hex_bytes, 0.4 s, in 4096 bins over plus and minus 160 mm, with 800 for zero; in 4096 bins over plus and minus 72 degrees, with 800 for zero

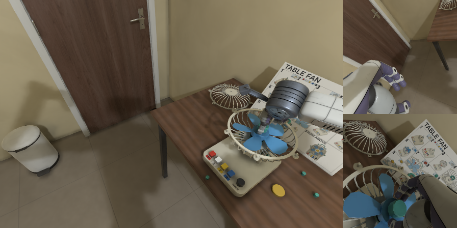R 327 448 404, 0 100 0, 62 0 78, 42, tips 15 18 124, 24 75 125, 6 75 125, -10 41 63, -22 39 57. L -403 213 223, 1 100 0, -18 0 -98, 26, tips 15 -26 124, 24 -67 126, 6 -67 125, -10 -40 66, -22 -39 59. Base. Head 10 44. Camera 638, 0 69 72, 100 0 0

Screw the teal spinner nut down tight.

8007FD7E38067FF3909088008008008008008008008008008017F981D7FC80180C800800800800800800B81800800800800800800800800800800800800800800800800800800800800
